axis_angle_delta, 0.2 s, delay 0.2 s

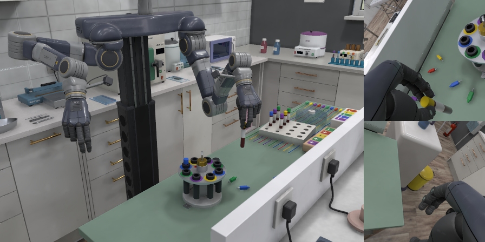R 379 -440 245, 0 0 -100, 92 -39 0, 45, tips 15 17 124, 24 77 125, 7 77 126, -10 40 66, -21 39 60. L 518 100 215, 0 0 -100, -89 46 0, 10, tips 15 -33 125, 24 -58 125, 6 -59 126, -10 -42 56, -22 -42 52. Base. Camera 1278 -729 677, -75 54 -38, 59 80 -2

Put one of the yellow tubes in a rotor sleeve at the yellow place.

right position: 0.0 0.0 0.0; gripper: 4.6; thumb: 0.0 0.0 0.0; middle: 0.0 0.0 0.0; ring: 0.0 0.0 0.0; little: 0.0 0.0 0.0
left position: 3.2 -9.3 1.7; rotation: 0.01 0.02 -1.00 3.2; gripper: 0.0; thumb: 0.0 -1.1 -0.4; index: -0.1 0.4 -0.1; middle: -0.1 0.6 -0.3; ring: 0.0 0.0 0.0; little: 0.0 0.0 -0.1
base: 0.0 0.0 0.0
